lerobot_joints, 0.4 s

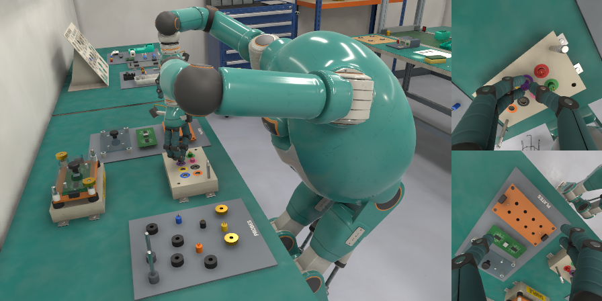R joints 105 99 -58 128 110 -94 -78, 390 -292 940, 0 0 -100, -71 71 0, 110, tips 0 -64 146, 12 63 147, -12 63 147. L joints 127 38 -84 106 -82 85 -35, 424 -25 864, 4 5 -100, -64 -77 -7, 4, tips 0 11 145, 12 -10 146, -12 -10 146. Torso joints 365. Base. Camera 520 891 1347, -21 -86 -46, -96 26 -5
{"right_j1.pos": 105.2, "right_j2.pos": 98.9, "right_j3.pos": -57.7, "right_j4.pos": 128.4, "right_j5.pos": 110.1, "right_j6.pos": -94.4, "right_j7.pos": -77.5, "right_grip.pos": 87, "right_thumb_x.pos": 0.0, "right_thumb_y.pos": -64.0, "right_thumb_z.pos": 145.6, "right_index_x.pos": 11.5, "right_index_y.pos": 62.8, "right_index_z.pos": 147.0, "right_middle_x.pos": -11.5, "right_middle_y.pos": 62.8, "right_middle_z.pos": 147.0, "left_j1.pos": 127.2, "left_j2.pos": 37.8, "left_j3.pos": -83.9, "left_j4.pos": 105.5, "left_j5.pos": -81.6, "left_j6.pos": 84.7, "left_j7.pos": -35.2, "left_grip.pos": 3, "left_thumb_x.pos": 0.0, "left_thumb_y.pos": 11.2, "left_thumb_z.pos": 144.7, "left_index_x.pos": 11.5, "left_index_y.pos": -10.3, "left_index_z.pos": 146.0, "left_middle_x.pos": -11.5, "left_middle_y.pos": -10.0, "left_middle_z.pos": 145.8, "t1.pos": 365.0, "forward.pos": 0.0, "left.pos": 0.0, "turn_left.pos": 0.0}

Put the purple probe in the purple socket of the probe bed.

{"right_j1.pos": 105.2, "right_j2.pos": 98.9, "right_j3.pos": -57.7, "right_j4.pos": 128.4, "right_j5.pos": 110.1, "right_j6.pos": -94.4, "right_j7.pos": -77.5, "right_grip.pos": 87, "right_thumb_x.pos": 0.0, "right_thumb_y.pos": -63.9, "right_thumb_z.pos": 145.8, "right_index_x.pos": 11.5, "right_index_y.pos": 63.0, "right_index_z.pos": 147.0, "right_middle_x.pos": -11.5, "right_middle_y.pos": 63.0, "right_middle_z.pos": 147.0, "left_j1.pos": 126.5, "left_j2.pos": 37.4, "left_j3.pos": -84.4, "left_j4.pos": 105.8, "left_j5.pos": -82.5, "left_j6.pos": 84.1, "left_j7.pos": -34.8, "left_grip.pos": 0, "left_thumb_x.pos": 0.0, "left_thumb_y.pos": 7.7, "left_thumb_z.pos": 143.5, "left_index_x.pos": 11.5, "left_index_y.pos": -7.3, "left_index_z.pos": 144.8, "left_middle_x.pos": -11.5, "left_middle_y.pos": -7.3, "left_middle_z.pos": 144.8, "t1.pos": 365.0, "forward.pos": 0.0, "left.pos": 0.0, "turn_left.pos": 0.0}
